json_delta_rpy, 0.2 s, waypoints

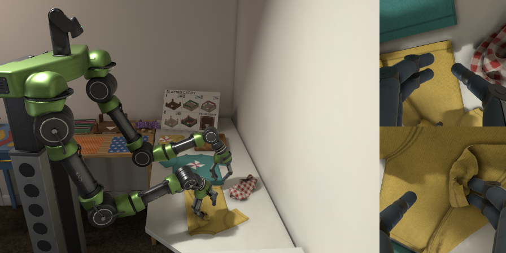R 566 53 37, 15 14 -98, -71 -67 -20, 69, tips 0 -44 145, 12 42 147, -12 42 147. L 626 263 73, -8 2 -100, 98 -18 -8, 23, tips 0 20 146, 12 -20 147, -12 -19 147. Base. Camera 594 -1108 914, -8 92 -38, 100 9 0

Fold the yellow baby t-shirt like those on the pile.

{"right": {"position": {"x": 17.2, "y": 6.0, "z": 0.6}, "rotation": {"roll": 0.0, "pitch": -0.1, "yaw": 0.0}, "thumb": {"thumb_x": 0.0, "thumb_y": -0.2, "thumb_z": 0.4}, "index": {"index_x": 0.0, "index_y": 0.3, "index_z": 0.0}, "middle": {"middle_x": 0.0, "middle_y": 0.3, "middle_z": 0.0}}, "left": {"position": {"x": 0.0, "y": 0.0, "z": -0.1}, "thumb": {"thumb_x": 0.0, "thumb_y": -0.1, "thumb_z": 0.0}, "index": {"index_x": 0.0, "index_y": 0.4, "index_z": 0.0}, "middle": {"middle_x": 0.0, "middle_y": -0.3, "middle_z": 0.1}}}
